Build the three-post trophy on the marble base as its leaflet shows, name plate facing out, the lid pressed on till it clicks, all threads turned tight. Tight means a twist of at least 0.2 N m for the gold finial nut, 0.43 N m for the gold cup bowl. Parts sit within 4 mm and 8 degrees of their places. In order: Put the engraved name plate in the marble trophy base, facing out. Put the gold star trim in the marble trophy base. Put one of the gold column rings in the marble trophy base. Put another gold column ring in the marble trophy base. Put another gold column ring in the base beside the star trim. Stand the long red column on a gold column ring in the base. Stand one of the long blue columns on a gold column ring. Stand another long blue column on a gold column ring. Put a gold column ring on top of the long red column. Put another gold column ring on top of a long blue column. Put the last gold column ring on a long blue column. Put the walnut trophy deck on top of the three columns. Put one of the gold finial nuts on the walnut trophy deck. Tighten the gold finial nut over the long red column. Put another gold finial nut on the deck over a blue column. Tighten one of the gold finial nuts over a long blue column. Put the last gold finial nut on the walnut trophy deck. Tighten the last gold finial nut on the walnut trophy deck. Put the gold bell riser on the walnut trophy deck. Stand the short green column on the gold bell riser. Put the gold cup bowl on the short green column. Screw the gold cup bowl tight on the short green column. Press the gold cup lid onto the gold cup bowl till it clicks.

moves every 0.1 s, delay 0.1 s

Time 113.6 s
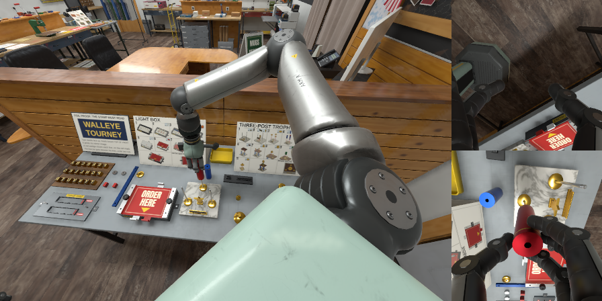C549 R470635349500600497505497400029t500477645i523510646m500524646r477502645e536531356 L360639236500600500434500575055t500537645i523405636m500464647r477405636e370544167

R502532499
R502532500
R502532500
R501528499
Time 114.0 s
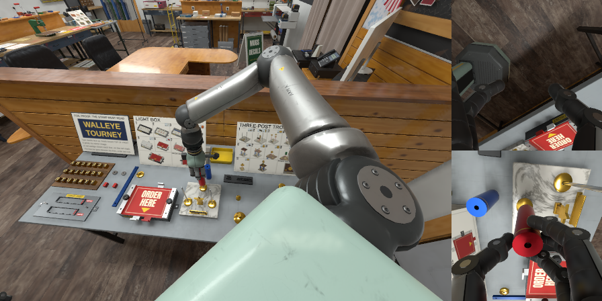C549 R470652349500600497505497400029t500477645i523510646m500524646r477502645e532542358 L360639236500600500434500575055t500537645i523405636m500464647r477405636e370544167

R501522499
R501512500e495504500
Re495499499
Ri500495499r500499499
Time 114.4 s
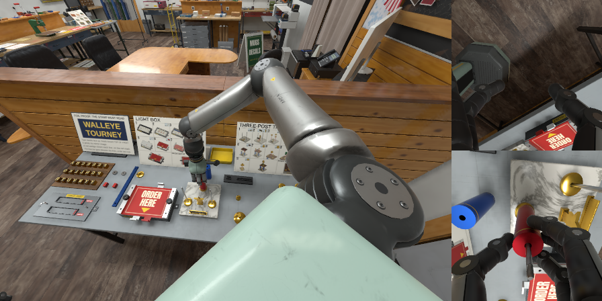C549 R470660349500600497505497400029t500477645i523509646m500524646r477502645e530545358 L360639236500600500434500575055t500537645i523405636m500464647r477405636e370544167

hold
R501500500
hold
hold
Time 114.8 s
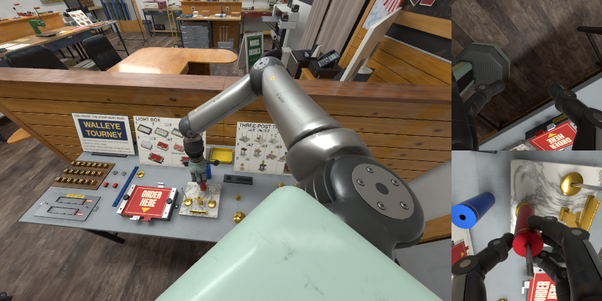C549 R470660349500600497505497400029t500477645i523509647m500524646r477501644e529545358 L360639236500600500434500575055t500537645i523405636m500464647r477405636e370544167

hold
Rt500509497i500496498m500490497
Rt500504499i500498499m500496499
Rt500499500i500501500m500501500
Rr500501500
Rt500499500i500501500r500502500
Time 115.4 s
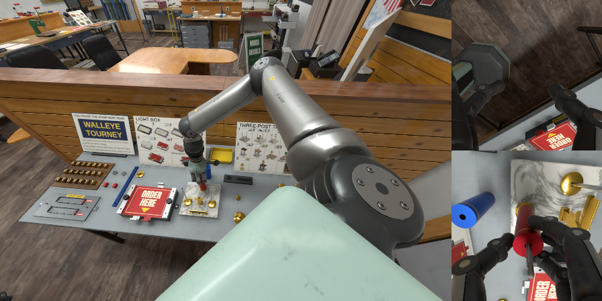C549 R470660349500600497505497400032t500476645i523511647m500526646r477501644e529545358 L360639236500600500434500575055t500537645i523405636m500464647r477405636e370544167

Rt500499500i500501500m500501500
Rt500497500i500503500m500502500r500504500
Rt500493500i500508500m500506500r500510501
Rt500490500i500516500m500511500r500518502
Rt500489500i500524499m500512500r500527502
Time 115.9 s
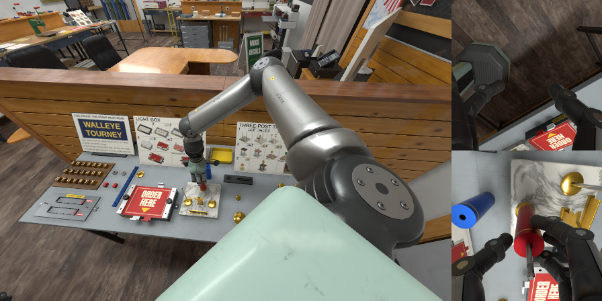C549 R470660349500600497505497400040t500472645i523515647m500529646r477507644e529545358 L360639236500600500434500575055t500537645i523405636m500464647r477405636e370544167

Rt500488500i500520499m500512500r500525501
Rt500489500i500514500m500509500r500521501
Rt500493500i500506500m500505500
Rt500497500m500502500r500506500
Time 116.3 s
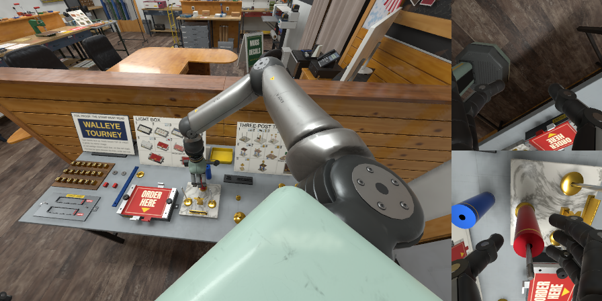C549 R470660349500600497505497400067t500459645i523537646m500543646r477536646e530545358 L360639236500600500434500575055t500537645i523405636m500464647r477405636e370544167

Rt500500501m500499500r500502500
Rt500502500m500498500
Rm500497500
Rm500497500
R502499500m500497500
R502491500t500501500m500497500
R502482500
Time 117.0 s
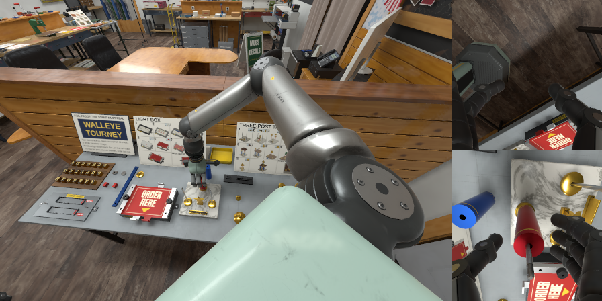C549 R470659349500600497505497400063t500460645i523538646m500540646r477538646e530544358 L360639236500600500434500575055t500537645i523405636m500464647r477405636e370544167

R504482499
R509486499
R524492499
R540494499e540504503
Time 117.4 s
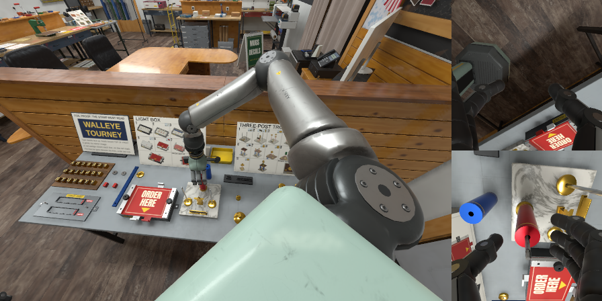C549 R473653349499600497505497400061t500460645i523538646m500538646r477538646e537540358 L360639236500600500434500575055t500537645i523405636m500464647r477405636e371544167

R554495499e557513501
R563496500e567513496
R567496501
R566495502
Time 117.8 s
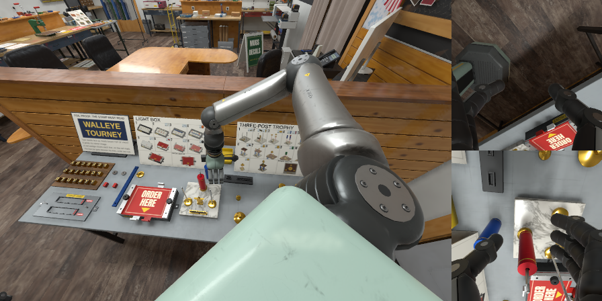C549 R493651348499600497505497400061t500460645i523538646m500538646r477538646e558544357 L360639236500600500434500575055t500537645i523405636m500464647r477405636e371544167

R564496503
R564497503
R565497504500501499500
R565498504
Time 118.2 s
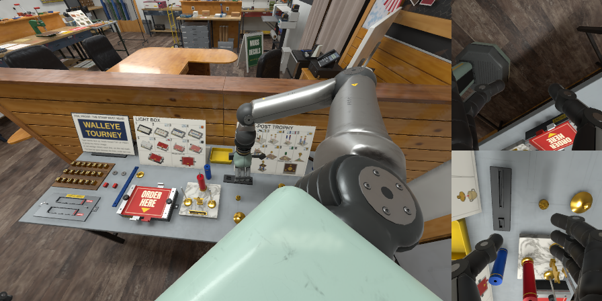C549 R525650350499600497505497400061t500460645i523538646m500538646r477538646e595551341 L360639236500600500434500575055t500537645i523405636m500464647r477405636e370544167

R563499504500504499500
R563499506500509499500e543514452 Le500499502
R565500507500513499500e537502454
R564501508501516499500e528490459
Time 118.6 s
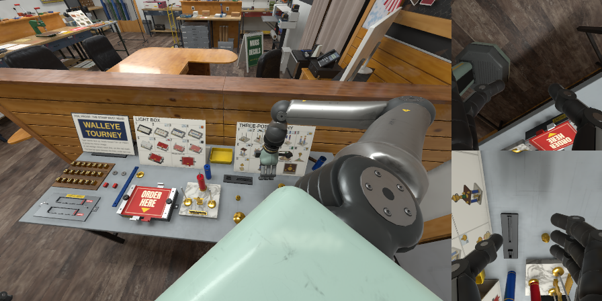C549 R552650352498600497496497400061t500460645i523538646m500538646r477538646e615556320 L360639236500600500434500575055t500537645i523405636m500464647r477405636e369544168

R563501510501519499500e521481465 Le500498502
R563501512501521499500e516482470
R563502512501521499500e512488474
R561503514501521499500e508494480 Le499502501
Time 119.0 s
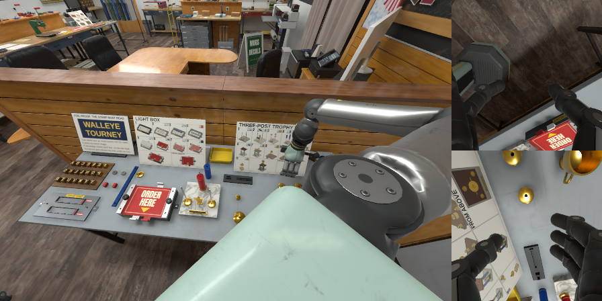C549 R581650357499600498467498406061t500460645i523538646m500538646r477538646e623549305 L360639237500600500434500575055t500537645i523405636m500464647r477405636e370543168

R561505515501522499500e506499486
R561505517501522499500e504500492
R561506519501521499500e500501501
R558507521501519499500e496502511
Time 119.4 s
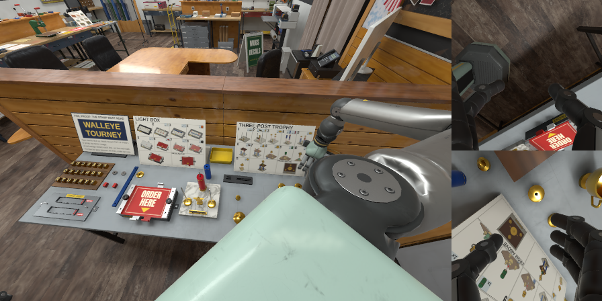C549 R605652364499600499441498420061t500460645i523538646m500538646r477538646e624549302 L360639237500600500434500575055t500537645i523405636m500464647r477405636e369544168

R556509524501517498500e492504520
R552511527501515498500e487506529
R539511524501510499500e487509529
R526508519501505499500
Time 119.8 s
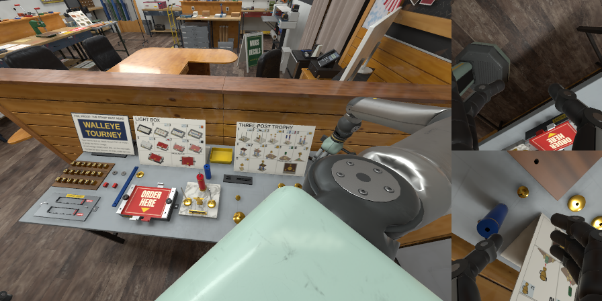C549 R631657376499600500420499440061t500460645i523538646m500538646r477538646e619552313 L359639237500600500434500575055t500537645i523405636m500464647r477405636e369544168

R514504510
hold
hold
hold
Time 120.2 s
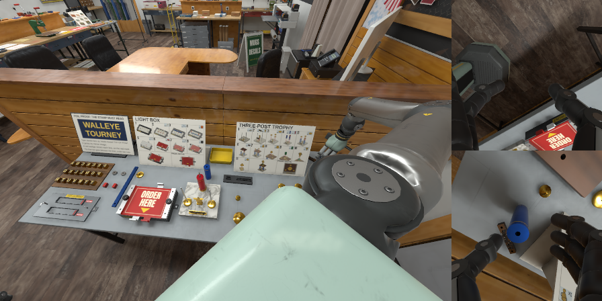C549 R637659380500600500419500442061t500460645i523538646m500538646r477538646e617553317 L360639236500600500434500575055t500537645i523405636m500464647r477405636e369544167

hold
hold
hold
R498499499
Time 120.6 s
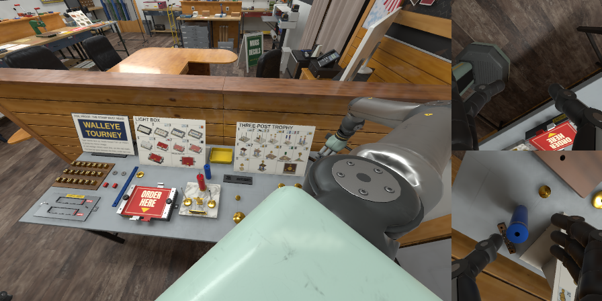C549 R637659380500600500419500442061t500460645i523538646m500538646r477538646e617553317 L360639236500600500434500575055t500537645i523405636m500464647r477405636e369544168

hold
hold
R504508505t500501500i500499500m500499500r500499500
R507518511t500505500i500496500m500495500r500495500
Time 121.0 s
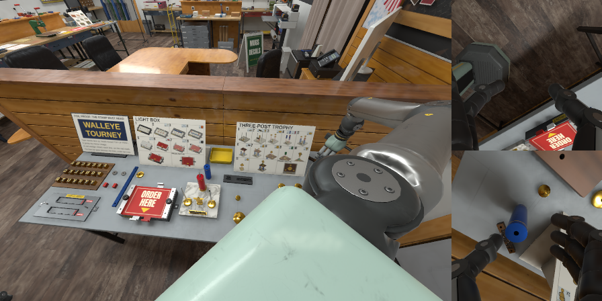C549 R636660380500600500419500442061t500460645i523538646m500538646r477538646e616553319 L360639236500600500434500575055t500537645i523405636m500464647r477405636e369544168

R505523510i500495500
R502522505t500505500i500495500m500495500r500495500
R501512500t500505500i500495500m500495500r500495500
Rt500505500i500495500m500495500r500495500
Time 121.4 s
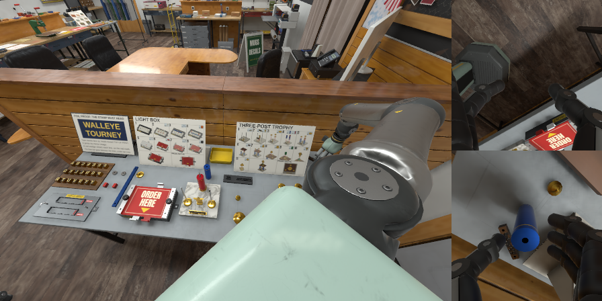C549 R638669384500600500419500442052t500464645i523534646m500534647r477534646e611556325 L360639236500600500434500575055t500537645i523405636m500464647r477405636e369544167

R500498497t500505500i500495500m500495500r500495500
Rt500505500i500495500m500495500r500495500
Rt500505500i500495500m500495500r500495500
Rt500505500i500495500m500495500r500495500
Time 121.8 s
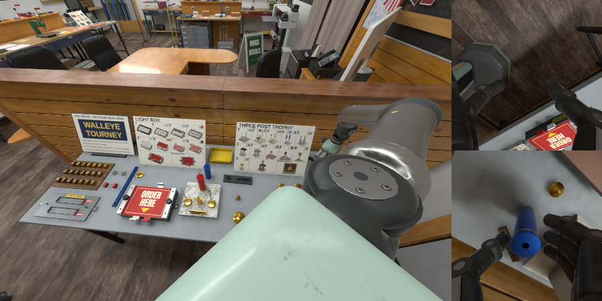C549 R638669384500600500419500442041t500470645i523528646m500528647r477527647e611556326 L360639236500600500434500575055t500537645i523405636m500464647r477405636e369544168

Rt500505500i500496500m500495500r500495500
R500499499t500505500i500495500m500495500r500495500
Rt500505500i500496500m500495500r500495500
Rt500500499i500496500m500500499r500495500
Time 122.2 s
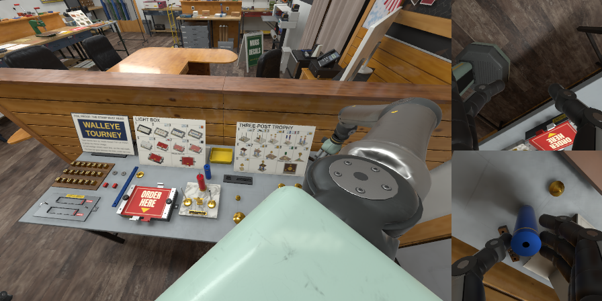C549 R638670384500600500419500442032t500474645i523522646m500524647r477522647e611556326 L360639236500600500434500575055t500537645i523405636m500464647r477405636e369544167

Ri500496500m500500499r500495500
Ri500496500r500495500
Ri500496500r500495500
Rt500499500i500496500m500501500r500495500
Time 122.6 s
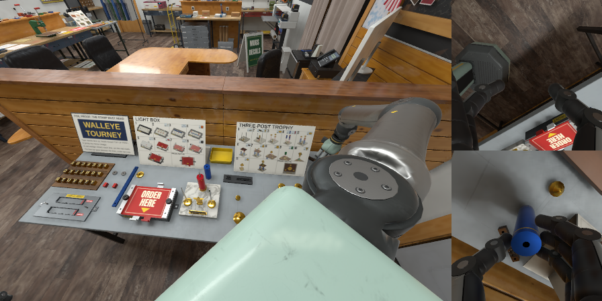C549 R638670384500600500419500442033t500473644i523518646m500524646r477516647e611556326 L360639236500600500434500575055t500537645i523405636m500464647r477405636e369544168

Ri500496500r500495500
Ri500496500r500495500
Ri500496500r500495500
Ri500496500r500495500
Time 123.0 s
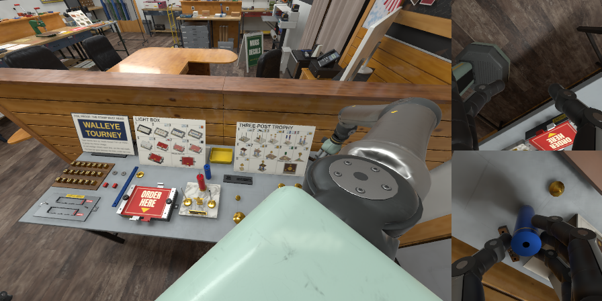C549 R638670384500600500419500442035t500473645i523514646m500525646r477511647e611556326 L360639236500600500434500575055t500537645i523405636m500464647r477405636e369544168

Ri500495500r500495500
Ri500495500r500496500
Ri500495500r500497500
Ri500495500
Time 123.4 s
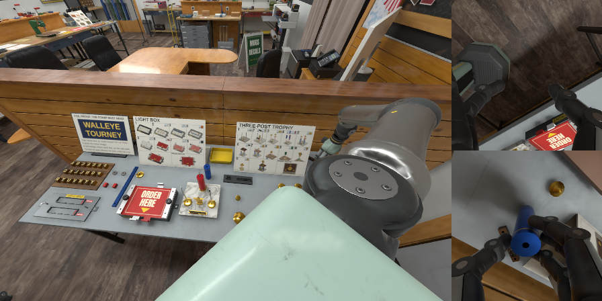C549 R638670384500600500419500442035t500472645i523510647m500525646r477506647e611556326 L360639236500600500434500575055t500537645i523405636m500464647r477405636e369544168

Rt500502500i500499499m500499500r500499499
Rt500506499i500498499m500497500r500497499
hold
Rt500506499i500498499r500497499
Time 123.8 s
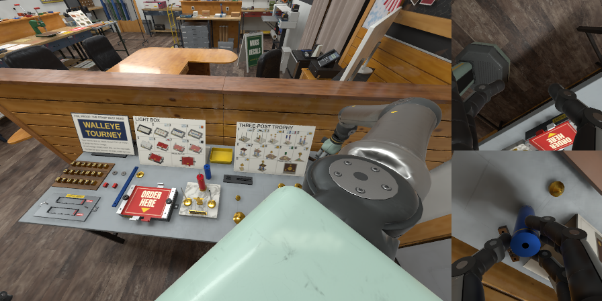C549 R638670384500600500419500442034t500473645i523507646m500524646r477504646e611556326 L360639236500600500434500575055t500537645i523405636m500464647r477405636e369544168

Rt500507498i500497498m500497499
R500498498i500496498m500496499r500497498
Rt500508497i500495498m500494498r500495498
Rt500508498
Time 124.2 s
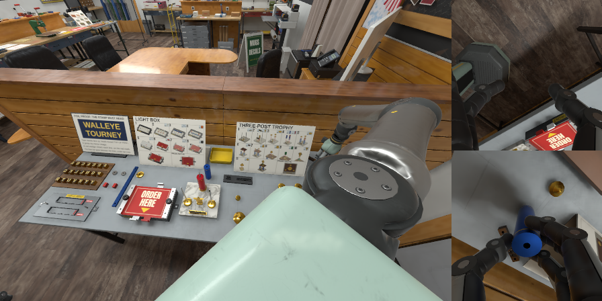C549 R638669383500600500419500442031t500475644i523507646m500524646r477503646e611556325 L360639236500600500434500575055t500537645i523405636m500464647r477405636e369544168

Rt500508498
Rm500493499r500498499
R500494498t500509498
R500487498
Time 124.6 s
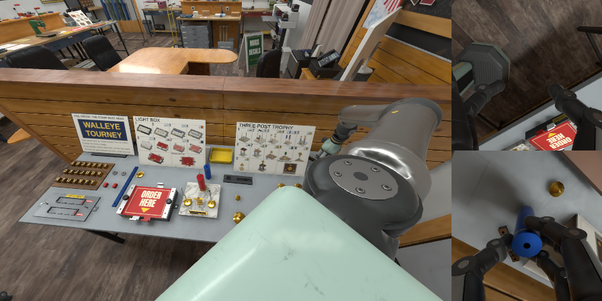C549 R638669384500600500419500442030t500476644i523506646m500524646r477501645e611556325 L360639236500600500434500575055t500537645i523405636m500464647r477405636e369544168

R497484495i500495498m500493498r500497499
R492488490t500510497m500492498
R485489483t500511496i500494498m500491497r500496498
R477486476
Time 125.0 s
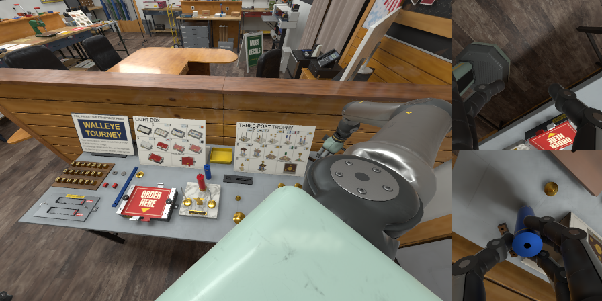C549 R637664382500600500419500442030t500476644i523506646m500524647r477501646e614554321 L360639236500600500434500575055t500537645i523405636m500464647r477405636e369544167

R466482470e521494462
R456481467t500511497r500496499e518496462
R447483469499501501500e513497472
R442487475499501501500e506498485
